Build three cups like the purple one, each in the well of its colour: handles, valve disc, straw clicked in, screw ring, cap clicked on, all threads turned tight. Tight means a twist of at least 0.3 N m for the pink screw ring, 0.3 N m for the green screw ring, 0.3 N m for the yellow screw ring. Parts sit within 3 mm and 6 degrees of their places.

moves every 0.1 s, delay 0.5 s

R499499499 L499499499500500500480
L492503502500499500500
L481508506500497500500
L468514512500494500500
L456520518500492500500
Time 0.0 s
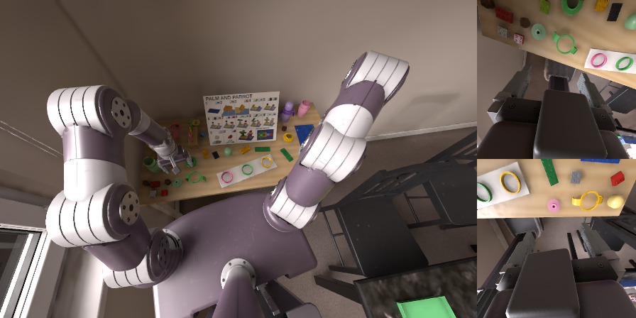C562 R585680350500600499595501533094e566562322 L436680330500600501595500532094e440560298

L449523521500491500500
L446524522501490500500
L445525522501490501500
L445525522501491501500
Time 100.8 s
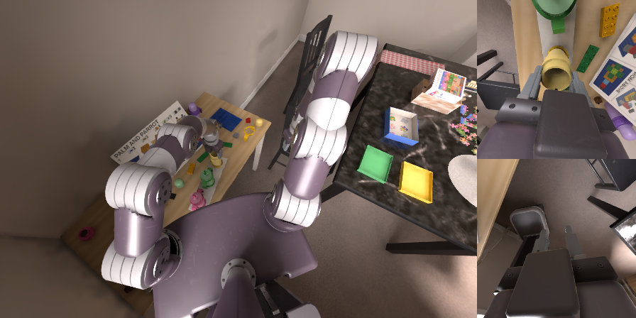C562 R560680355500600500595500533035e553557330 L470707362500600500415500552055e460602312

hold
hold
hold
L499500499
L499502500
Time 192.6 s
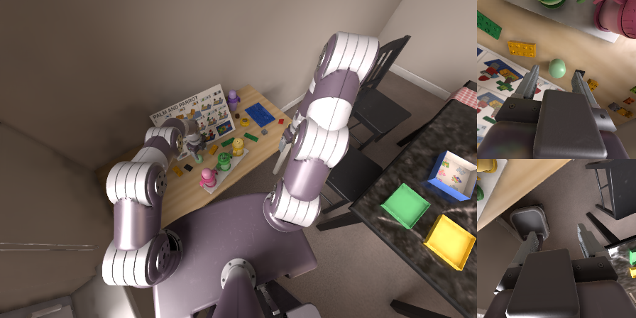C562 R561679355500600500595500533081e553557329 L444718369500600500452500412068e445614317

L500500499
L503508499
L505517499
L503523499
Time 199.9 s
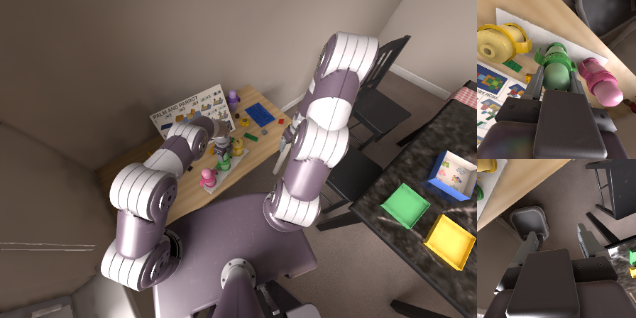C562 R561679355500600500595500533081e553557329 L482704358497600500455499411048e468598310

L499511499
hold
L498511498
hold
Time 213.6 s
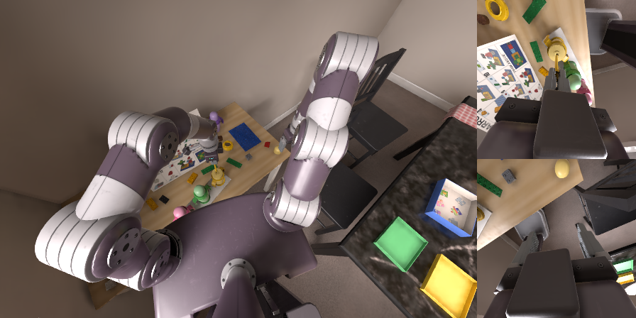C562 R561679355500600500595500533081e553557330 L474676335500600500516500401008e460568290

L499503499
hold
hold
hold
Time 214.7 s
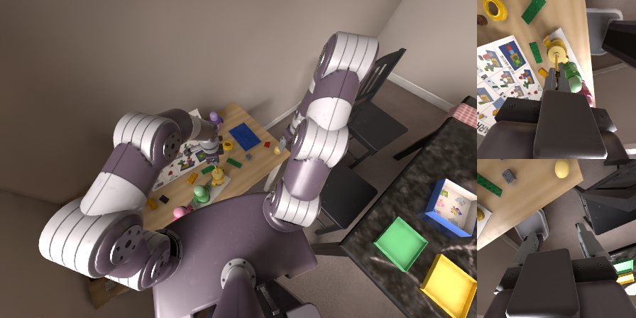C562 R561679355500600500595500533081e553557330 L475678335500600500516500401008e461569291

L499513499
L499527499
L499535499500500499500
L499536498
L499535498
L499531498
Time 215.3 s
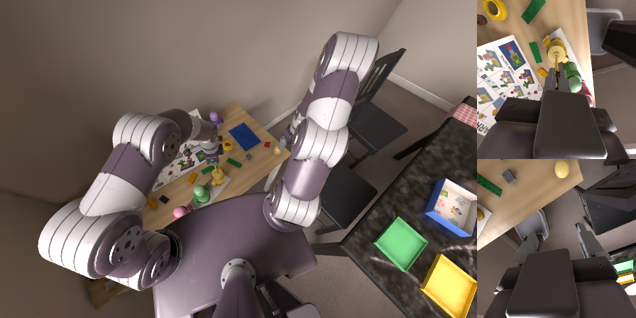C562 R561679355500600500595500533081e553557330 L474680336500600500516500401008e461570292

L499521498
L499512498
L499507499
L499507498
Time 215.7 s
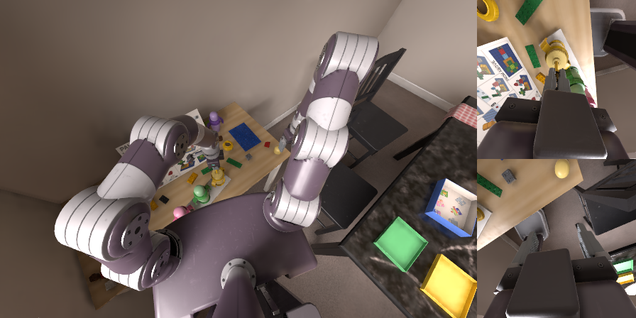C562 R561679355500600500595500533081e553557330 L474696335501600499516499401008e463581298

L499510498
L499513498
hold
hold
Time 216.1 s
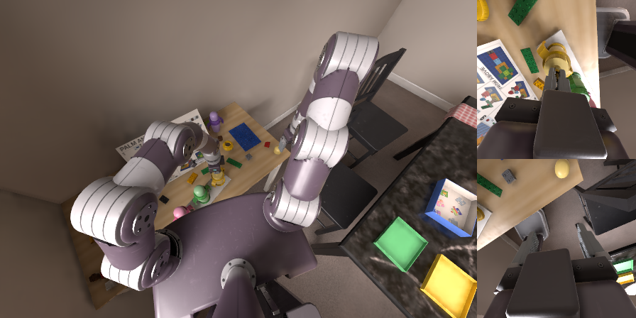C562 R561679355500600500595500533081e553557330 L474702335501600500516500401008e463586300

L499505498
L499500498500500500516
L499499499
hold
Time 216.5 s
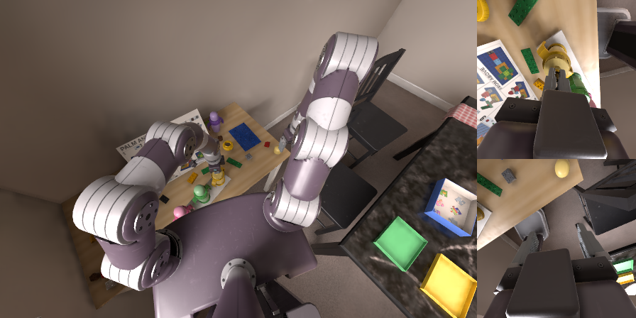C562 R561679356500600500595500533081e553557331 L474702337501600500516500401008e463586302

L499498498
hold
hold
L500499499
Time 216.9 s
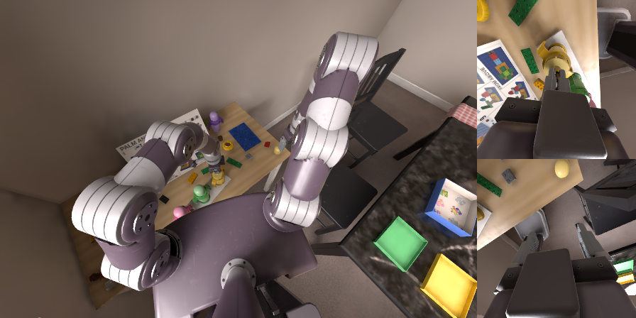C562 R561679355500600500595500533081e553557330 L474702335501600500516500401021e463586300

hold
hold
R488505504500497500478 L499487499
R475513510500493500500 L496476499500498500500
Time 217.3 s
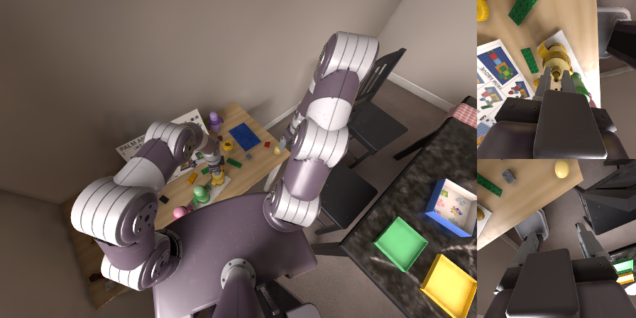C562 R561679355500600500595500533081e553557330 L474702335501600500516500401024e463585300

R462520517500489500500 L483474500500493500500
R453525522501486500500 L469479500500487500500
R447528524501485500500 L453485499499479500500
R446529525501485500500 L441490498499473500500
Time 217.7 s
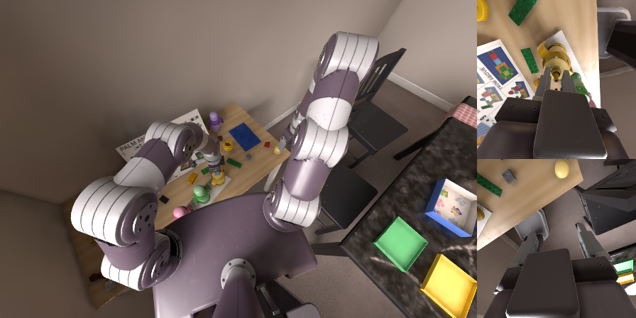C562 R559680356500600500594500534060e552558331 L474700335501600500516500401024e463584300

R446529525501484501500 L436492494499471500500
R446529524501484501500 L435492490500470501500
R446529524501484501500e478520508 L436491486500470501500e465494488
R445529524501484501500 L437491481499470501500e466494487
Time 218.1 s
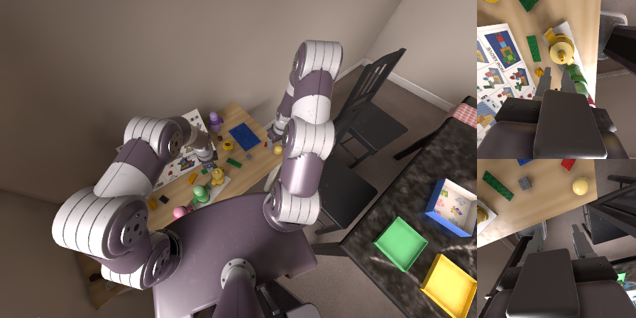C562 R538692366501600499585500553059e539567341 L459691335501600500539500408024e455576297

R445530525500484500500 L438491477499469501500
R446530526501485500500 L440492473499469501500
R447529525501485501500 L442492468499470501500
R451528522501485501500 L445492463499470502500
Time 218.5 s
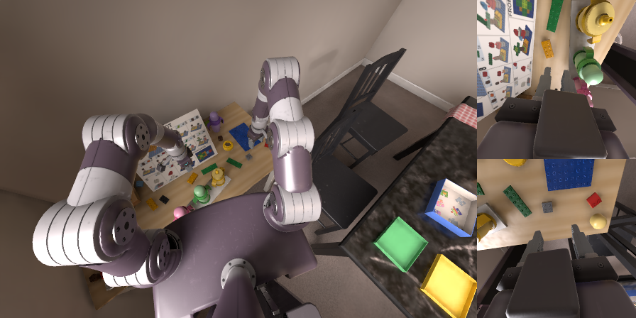C562 R516705377500600500570500571059e524582347 L432687331502600501574499433024e440572293

R462524517501489501500 L448491460499470502500
R475519511501493501500 L451491457499470501500
R488511506501496501500 L456491456499471501500
Re499510499 L461493457499473501500e484498476
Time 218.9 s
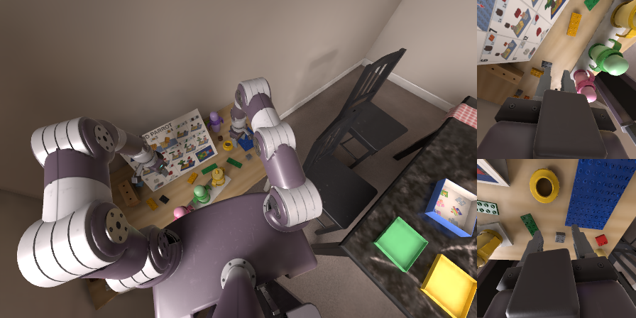C562 R496717386501600499555500584059e510601349 L410684321502600500594498466024e427569286

L470494465499479501500
R501499500501500501500 L479495474499485501500
L489497486499492501500
hold
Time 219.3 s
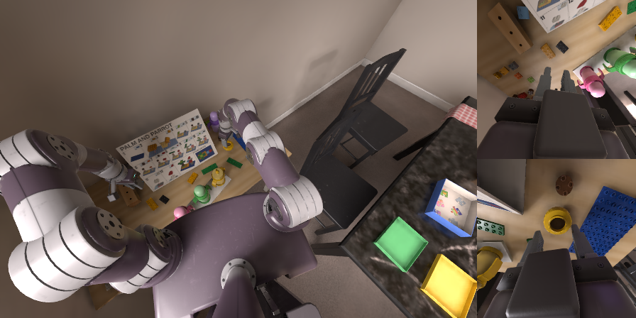C562 R485725392501600499544500590059e504617348 L387680302501600501599499514024e417566275

hold
R501499499
hold
hold
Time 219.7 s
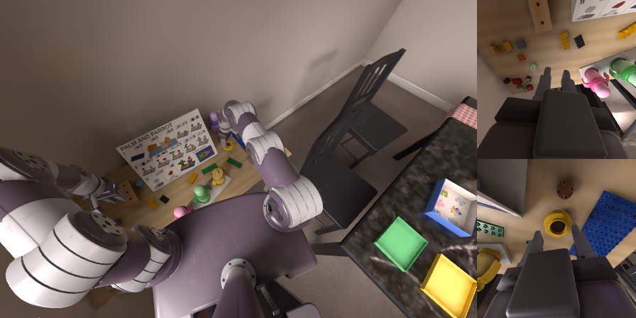C562 R485725392500600500544500590059e505617348 L379679293501600501595499532024e413566269

L502499499
hold
hold
hold
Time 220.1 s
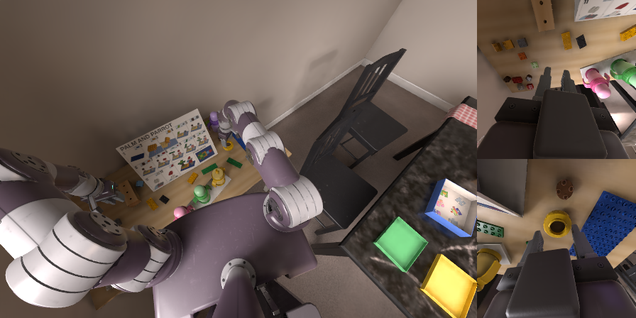C562 R485725392500600500544500590059e504617348 L379679293500600500595500532024e413566269

R502507500
R503514501
R503517500
R502515500
R501509500
